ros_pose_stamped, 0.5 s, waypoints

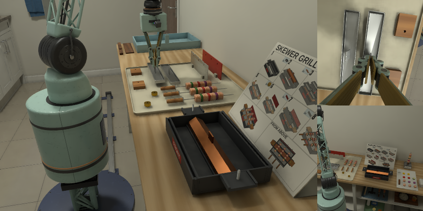R 427 235 80, 0 0 -100, -100 2 0, 3. Base. Camera 206 -1027 482, 16 88 -45, 98 -20 -3
pose: {position: {x: 0.4269, y: 0.2346, z: 0.0805}, orientation: {x: 0.699, y: -0.715, z: 0.000, w: 0.000}}
gripper: {position: 0.0031}
base: {forward: 0.0000, left: 0.0000, turn_left: 0.000}

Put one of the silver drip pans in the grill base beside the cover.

pose: {position: {x: 0.4366, y: 0.1307, z: 0.1305}, orientation: {x: 0.698, y: -0.716, z: -0.001, w: -0.001}}
gripper: {position: 0.0000}
base: {forward: 0.0000, left: 0.0003, turn_left: 0.000}
